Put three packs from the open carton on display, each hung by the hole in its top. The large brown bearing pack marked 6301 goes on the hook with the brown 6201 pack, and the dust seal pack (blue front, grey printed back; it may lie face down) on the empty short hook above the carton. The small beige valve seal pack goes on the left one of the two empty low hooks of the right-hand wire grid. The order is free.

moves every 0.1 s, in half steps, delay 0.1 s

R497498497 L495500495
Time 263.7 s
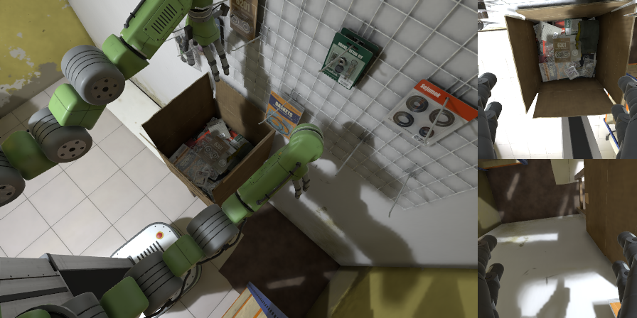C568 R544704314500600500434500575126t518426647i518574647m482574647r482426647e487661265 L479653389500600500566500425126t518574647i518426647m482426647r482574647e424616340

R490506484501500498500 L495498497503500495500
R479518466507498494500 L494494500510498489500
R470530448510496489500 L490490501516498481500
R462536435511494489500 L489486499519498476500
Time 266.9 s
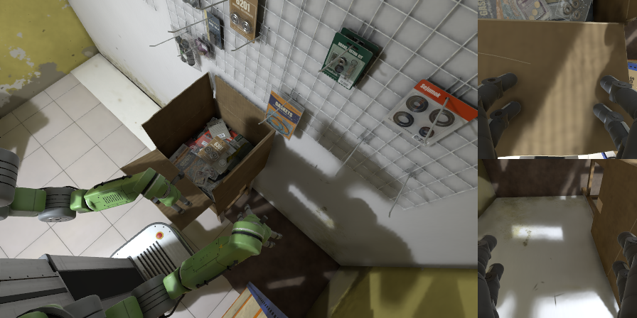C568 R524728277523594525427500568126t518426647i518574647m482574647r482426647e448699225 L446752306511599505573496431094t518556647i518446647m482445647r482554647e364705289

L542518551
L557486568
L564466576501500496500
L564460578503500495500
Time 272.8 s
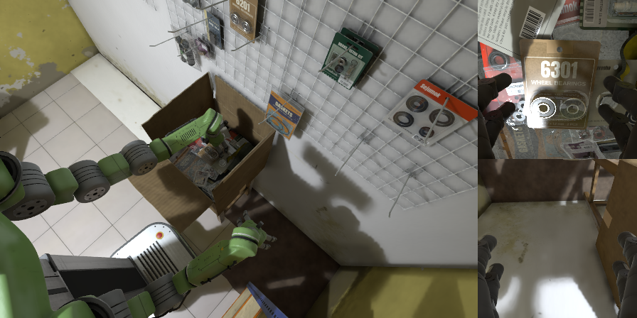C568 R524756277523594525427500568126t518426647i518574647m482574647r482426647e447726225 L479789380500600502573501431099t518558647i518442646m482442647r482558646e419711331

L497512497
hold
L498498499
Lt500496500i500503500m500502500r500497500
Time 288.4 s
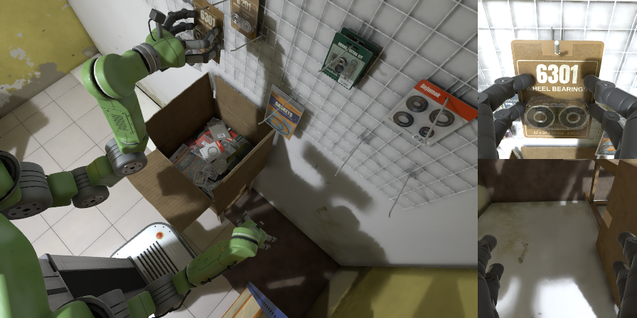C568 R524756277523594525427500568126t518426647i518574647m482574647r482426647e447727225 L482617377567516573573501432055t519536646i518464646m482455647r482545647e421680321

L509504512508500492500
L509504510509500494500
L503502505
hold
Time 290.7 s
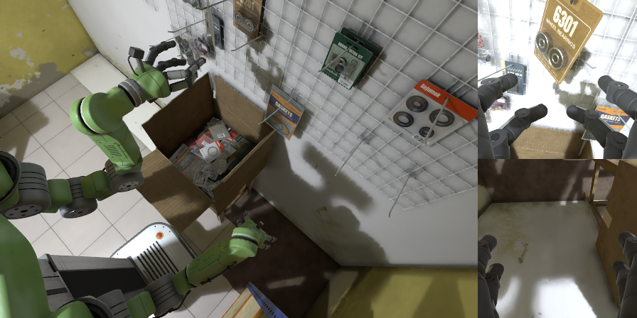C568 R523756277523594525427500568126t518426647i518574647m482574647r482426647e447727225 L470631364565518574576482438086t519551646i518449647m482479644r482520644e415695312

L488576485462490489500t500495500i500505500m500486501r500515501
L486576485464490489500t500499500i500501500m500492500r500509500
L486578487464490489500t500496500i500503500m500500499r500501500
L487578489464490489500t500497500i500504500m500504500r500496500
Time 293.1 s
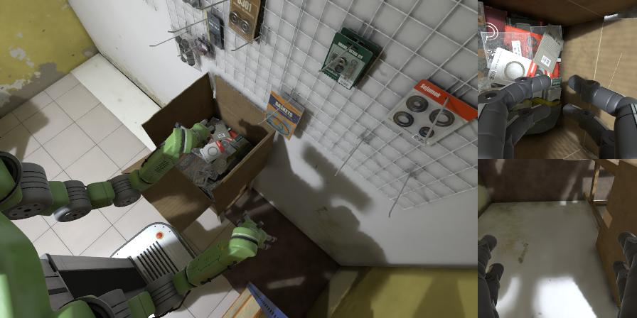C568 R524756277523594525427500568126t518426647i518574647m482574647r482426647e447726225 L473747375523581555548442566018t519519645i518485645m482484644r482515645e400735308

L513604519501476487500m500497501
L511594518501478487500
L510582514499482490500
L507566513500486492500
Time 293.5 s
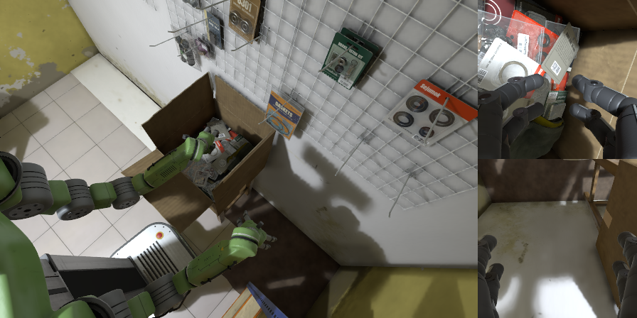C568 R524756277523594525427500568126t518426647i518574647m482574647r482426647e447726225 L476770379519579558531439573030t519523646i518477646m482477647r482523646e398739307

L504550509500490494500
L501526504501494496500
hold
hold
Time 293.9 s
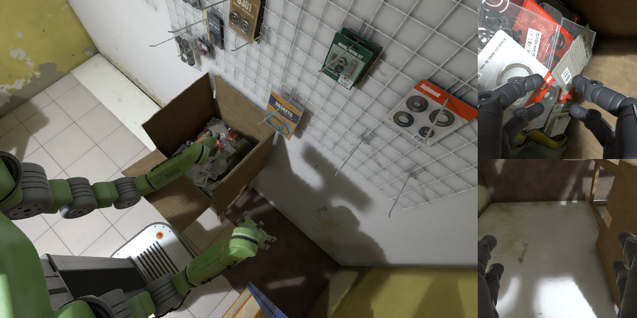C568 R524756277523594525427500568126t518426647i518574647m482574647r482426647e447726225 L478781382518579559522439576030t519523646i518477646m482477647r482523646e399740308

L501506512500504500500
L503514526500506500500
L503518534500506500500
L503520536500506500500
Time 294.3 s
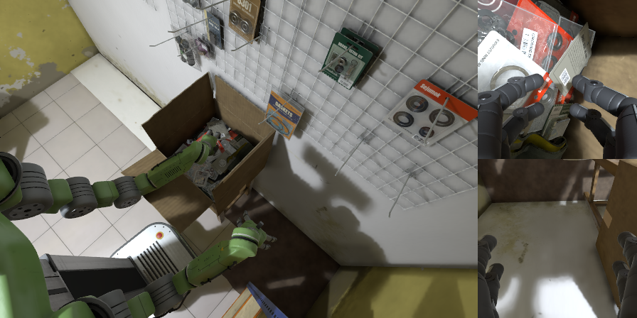C568 R524756277523594525427500568126t518426647i518574647m482574647r482426647e447726225 L478782384519579559523438575030t519523646i518477646m482477647r482523646e400739309

L504522532500506500500
L503524526500506500500
L500522516
L500518506
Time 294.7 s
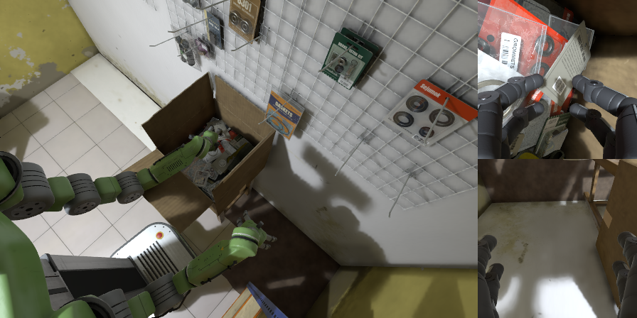C568 R524756277523594525427500568126t518426647i518574647m482574647r482426647e447726225 L479788391521579558527439574030t519523646i518477646m482477647r482523646e401737313

L498510501
hold
hold
L498500499
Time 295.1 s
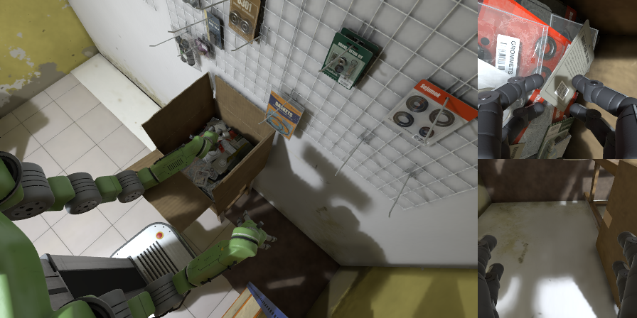C568 R524756277523594525427500568126t518426647i518574647m482574647r482426647e447726225 L479790392521579558527439574030t519523646i518477646m482477647r482523646e402737313

L498504501
L498508501
L498510499
L498512499502498499500
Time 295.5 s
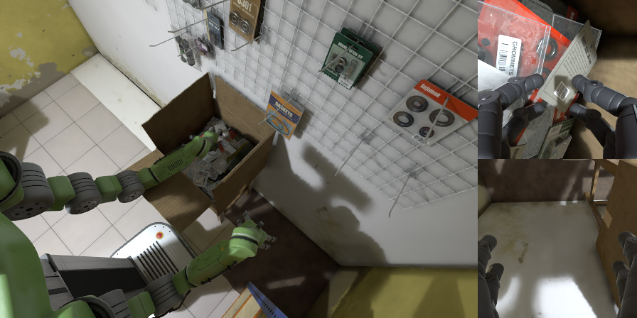C568 R524756277523594525427500568126t518426647i518574647m482574647r482426647e447726225 L479791392521579558527439574030t519523646i518477646m482478646r482523646e402737314

L498498501500500500500
Lm500495501
Lm500494501
hold
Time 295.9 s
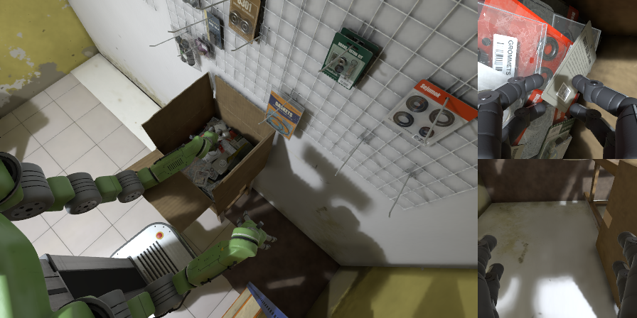C568 R524756277523594525427500568126t518426647i518574647m482574647r482426647e447726225 L479791392521579557527439575030t519523646i518477646m482478646r482523646e402737314

hold
hold
Lm500499500
Lm500501500
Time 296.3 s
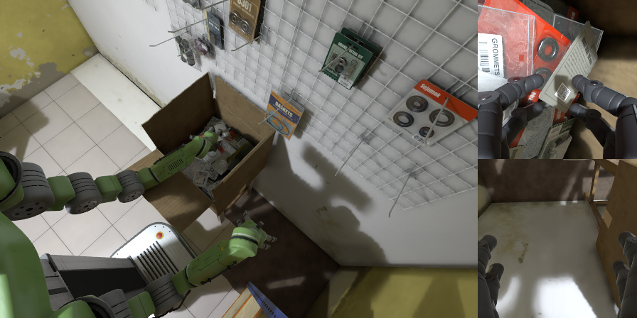C568 R524756277523594525427500568126t518426647i518574647m482574647r482426647e447726225 L479791393521579557527439574030t519523646i518477646m482475647r482523646e402737314

L499498502502500501500
L501498512
L501494520502498499500
L500486523
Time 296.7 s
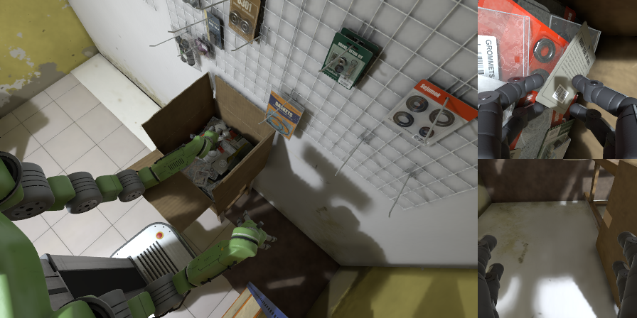C568 R524756277523594525427500568126t518426647i518574647m482574647r482426647e447726225 L480791394521579558527438574030t519523646i518477646m482476646r482523646e402737314

L497480519
L496474518
L496472518
L496472518499496498500m500501500
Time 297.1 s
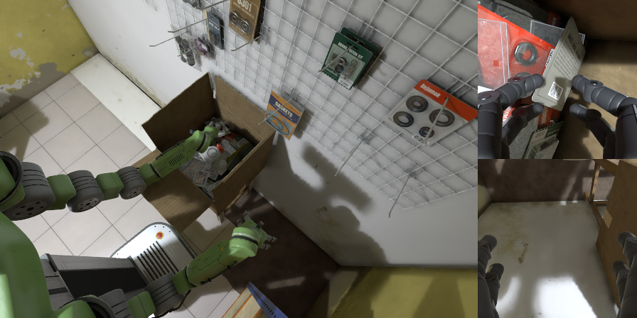C568 R524756277523594525427500568126t518426647i518574647m482574647r482426647e447726225 L480787398521578559526438574030t519523646i518477646m482475647r482523646e404735316

L495474520498492494500
L494476522498490492500m500503500
L494480524497486490500m500504499
L496490524496478486500m500505499
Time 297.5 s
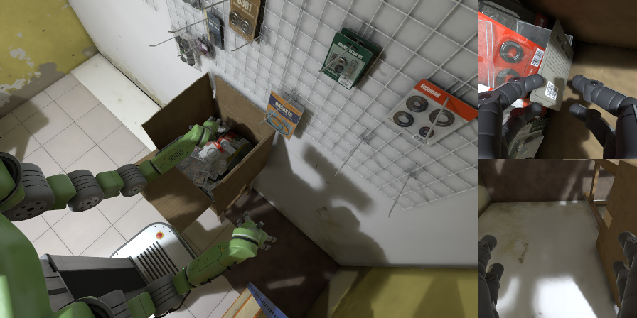C568 R524756277523594525427500568126t518426647i518574647m482574647r482426647e447726225 L480781402521579558519438576030t519523646i518477646m482474647r482523646e404734319

L498498525496476485500
L503504528497484490500m500505500
L508506531499496496500t500499500i500502500m500502501r500499500
L512506528500508500500t500495499i500507498m500505499r500493498
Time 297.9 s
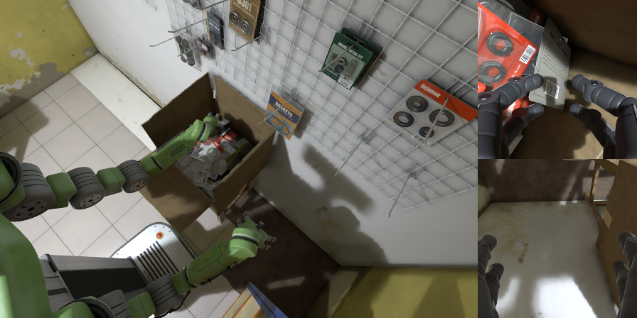C568 R524756277523594525427500568126t518426647i518574647m482574647r482426647e448726225 L481781407521579558504440580030t519523646i518477646m482478646r482523646e407731322

L511502520501518504500t500490497i500514496m500511497r500487496
L506506515502528508500t500486495i500519492m500518493r500481493
L505510511502534508500t500491496i500513495m500513495r500487495
L504514509500536508500t500506503i500491504m500493504r500509504
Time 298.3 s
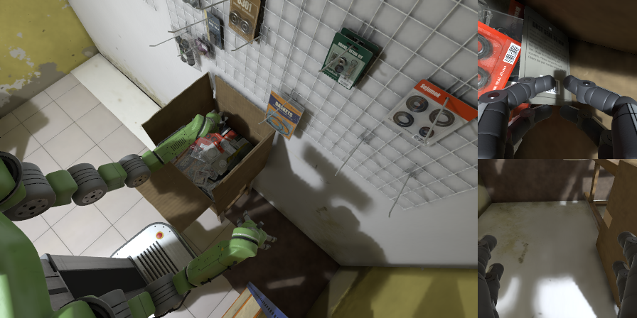C568 R524756277523594525427500568126t518426647i518574647m482574647r482426647e447726225 L484782411527579555519440578002t519511643i518493641m482490641r482508641e408728326

L503512510501536510500t500508504i500487506m500489506r500512506
L502514506501534510500t500507504i500489505m500488507
L503508503502528508500m500495503
Lm500500501
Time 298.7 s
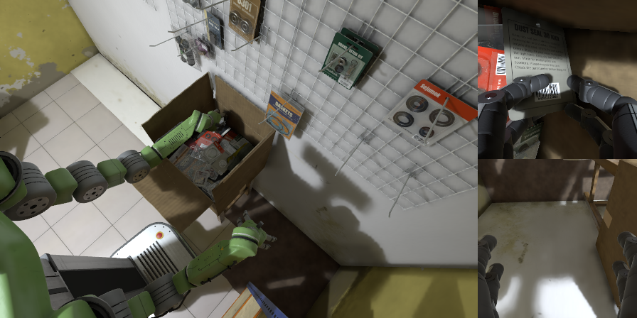C568 R524756277523594525427500568126t518426647i518574647m482574647r482426647e447727225 L485785412534581547541442570019t519518646i518483646m482480647r482517646e408727329

L498500499m500502499
hold
Lm500502499
L499504498503502503500i500498501
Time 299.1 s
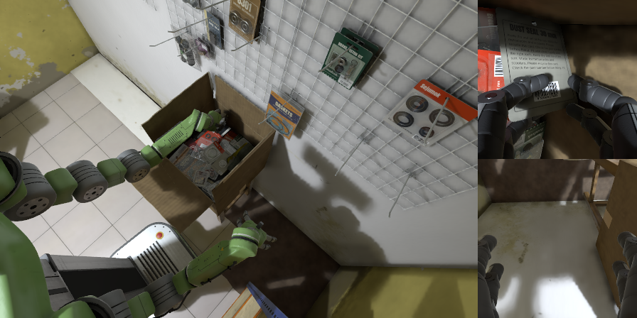C568 R524756277523594525427500568126t518426647i518574647m482574647r482426647e447726225 L486785412535581547544442568019t519518647i518483646m482481647r482518647e408726330

L504512493511502511500m500501499
L507520488519502518500
L509526485524500521500
L509530485525502522500i500497501
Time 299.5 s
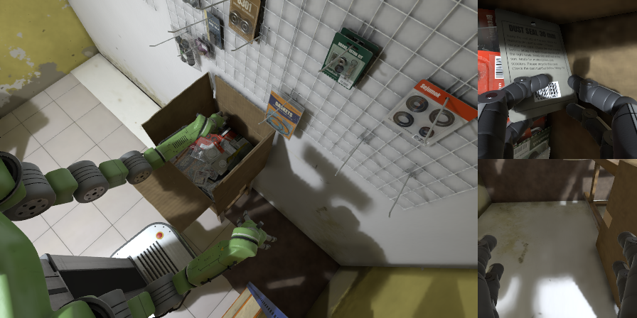C568 R524756277523594525427500568126t518426647i518574647m482574647r482426647e447726225 L487787411528579554550440562019t519518647i518483646m482483646r482519647e410726328

L510528485524502521500r500499500
L510522483519502516500
L513510478510502508500m500499501
L514496476i500496501
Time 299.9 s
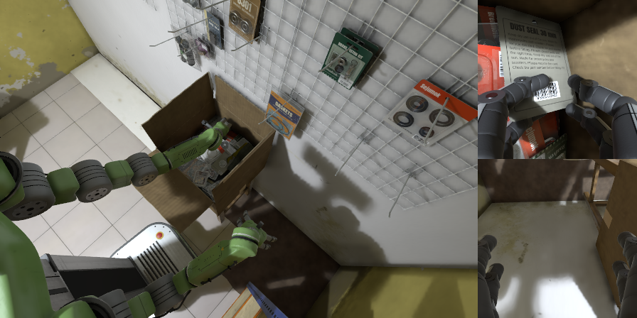C568 R524756277523594525427500568126t518426647i518574647m482574647r482426647e447726225 L489793408518574565559439553019t519518647i518483646m482482646r482518647e417723325

L511486472500500500500
L506484478
L503488487m500502500
hold
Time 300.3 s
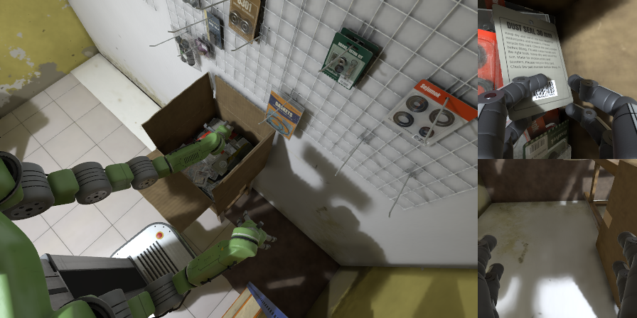C568 R524756277523594525427500568126t518426647i518574647m482574647r482426647e447726225 L492791403518573566559439552021t519518647i518481647m482481647r482518647e417724322

hold
Li500499500
L496498501498500499500m500501499
L493500506492500492500
L492500510488500487500i500499500
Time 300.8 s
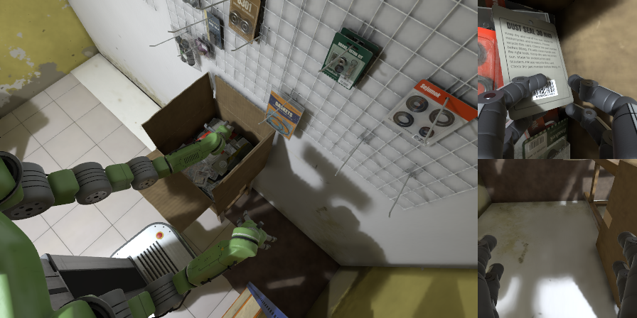C568 R524756277523594525427500568126t518426647i518574647m482574647r482426647e447726225 L492791403518574565559439553022t519518647i518481647m482482647r482518647e417724322

L491500513488500485500i500499500
L491502513485500483500i500499500
L492502510485500483500
L494500508485500483500
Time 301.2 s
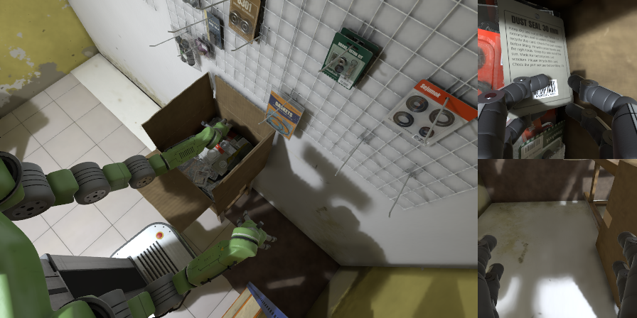C568 R524756277523594525427500568126t518426647i518574647m482574647r482426647e447726225 L491791405526577558552438559019t519518647i518483646m482481647r482518647e414726324

L493500504485500483500m500503499
L496494501486500485500t500501500i500493502m500503499r500502500
L498484494i500492502
L499478488t500502500i500489503m500503499r500502500
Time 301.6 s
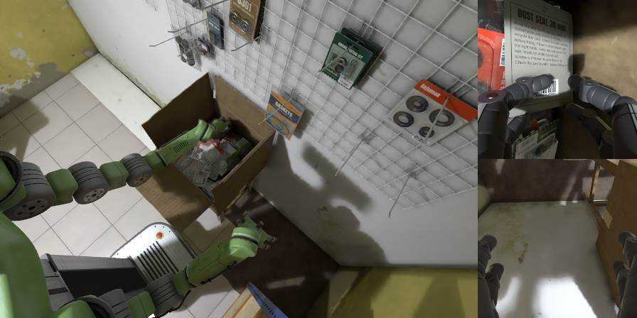C568 R524756277523594525427500568126t518426647i518574647m482574647r482426647e447726225 L490791406534580550545439565017t519519647i518486645m482479647r482518647e410727326

L492482484499498496500i500489503
L479484483497494495500t500502500i500488502r500502500
L462490483494492493500i500489502
L454492483495490489500t500502499i500488501m500502498r500502500
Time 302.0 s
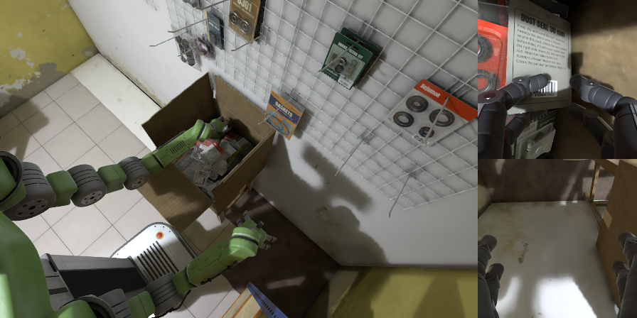C568 R524756277523594525427500568126t518426647i518574647m482574647r482426647e447726225 L488787403535580549542440567024t519521647i518481646m482478647r482520647e407731323

L451498480495490489500t500501500
L454498483494490491500t500501500i500487502r500502500
L462498487494490493500
L473498491497494495500
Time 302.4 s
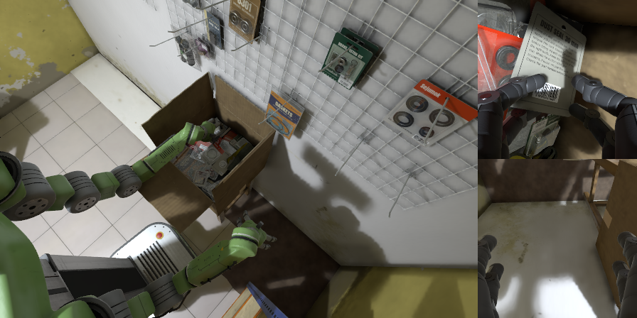C568 R523756277523594525427500568126t518426647i518574647m482574647r482426647e447726225 L479786400537579549533440572028t519522647i518479646m482475647r482522647e398737318

Li500488503
L496500499498498499500m500506499
hold
Lm500507499
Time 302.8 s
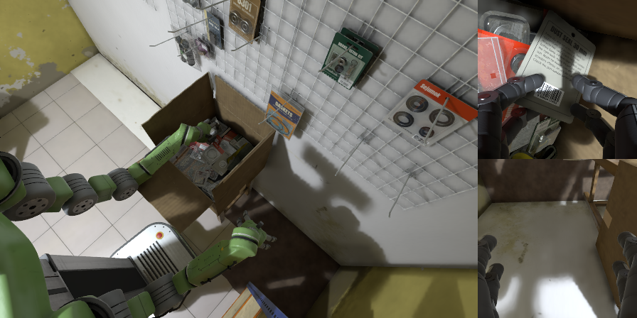C568 R524756277523594525427500568126t518426647i518574647m482574647r482426647e447726225 L476786399538579548530440574030t519523647i518477646m482475647r482523647e395739316

Lm500508498
hold
hold
Lm500508498
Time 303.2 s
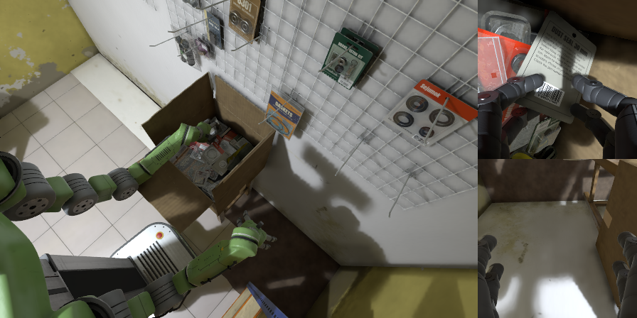C568 R524756277523594525427500568126t518426647i518574647m482574647r482426647e447726225 L476786399537579548530440575030t519523647i518477646m482475647r482523647e395739316

hold
Lm500508497
Li500489503m500508497
hold
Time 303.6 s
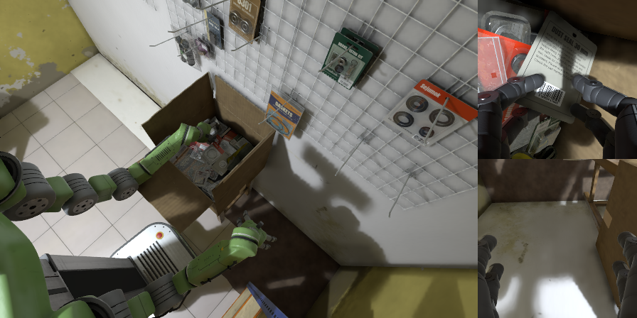C568 R524756277523594525427500568126t518426647i518574647m482574647r482426647e447726225 L476786399537579548530440575029t519523647i518477646m482476647r482523647e395739316

hold
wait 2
L498500499
L490500494495490505500i500488504
L483500490490480511500
